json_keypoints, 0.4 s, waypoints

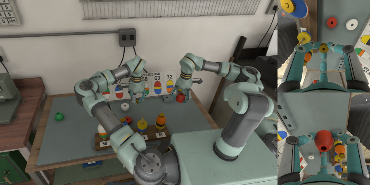R 511 -76 228, 0 -1 -100, -82 57 -1, 48, tips 0 -32 146, 28 16 146, -28 16 146. L 512 189 226, 0 0 -100, 79 61 0, 22, tips 0 19 146, 16 -9 146, -17 -10 146. Base. Camera -212 304 890, 76 -13 -63, -15 -99 3
{"right": {"points": [510.2, -74.9, 348.1, 538.8, -95.0, 228.3, 482.6, -56.1, 227.9], "thumb": [0.0, -32.1, 145.8], "index": [28.0, 15.9, 146.1], "middle": [-27.9, 16.1, 145.9]}, "left": {"points": [512.1, 189.6, 346.3, 528.5, 202.1, 226.2, 495.2, 176.4, 226.3], "thumb": [0.0, 18.9, 146.2], "index": [16.5, -9.3, 145.9], "middle": [-16.6, -9.7, 146.0]}, "base": [0.0, 0.0, 0.000]}

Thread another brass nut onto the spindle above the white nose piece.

{"right": {"points": [509.7, -75.1, 348.4, 532.1, -90.9, 228.6, 488.5, -60.5, 228.2], "thumb": [0.0, -12.2, 137.9], "index": [1.9, 2.0, 133.1], "middle": [-2.0, 1.0, 133.0]}, "left": {"points": [511.6, 189.4, 346.7, 522.1, 197.3, 226.7, 500.9, 180.9, 226.7], "thumb": [0.0, 9.1, 142.1], "index": [4.6, -2.8, 139.8], "middle": [-5.4, -2.7, 140.1]}, "base": [-0.1, -33.4, 0.242]}
